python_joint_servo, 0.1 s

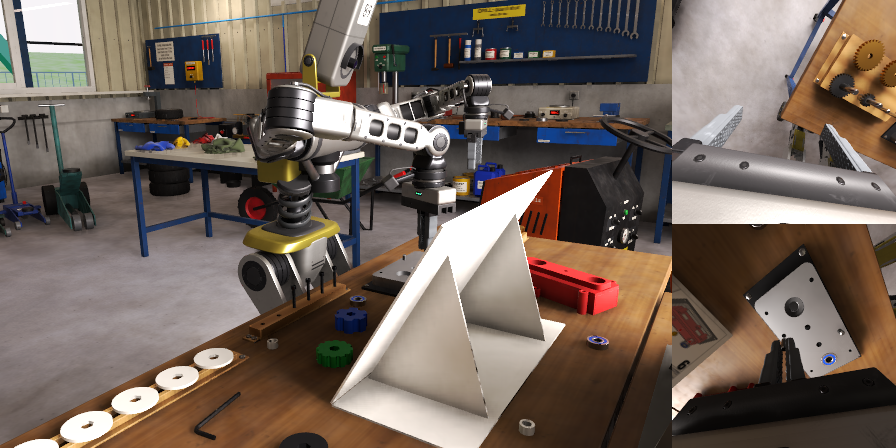R joints 110 46 -114 111 -80 77 -3, 411 -186 90, -1 0 -100, -90 43 0, 7. L joints 123 79 -104 123 -75 102 -125, 330 330 185, 0 0 -100, 18 -98 0, 110. Torso joints 379. Base. Camera 840 -1192 412, -52 81 -25, 84 54 -2
right.servo_j([1.927, 0.796, -1.992, 1.940, -1.390, 1.343, -0.058])
right.gripper.move(0.007)
left.servo_j([2.147, 1.387, -1.820, 2.140, -1.310, 1.778, -2.189])
left.gripper.move(0.110)
torso.move(0.379)
base.move(0.000, 0.000, 0.000)

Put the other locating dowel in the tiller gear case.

right.servo_j([1.892, 0.766, -2.014, 1.923, -1.422, 1.294, -0.044])
right.gripper.move(0.000)
left.servo_j([2.148, 1.386, -1.819, 2.139, -1.308, 1.779, -2.188])
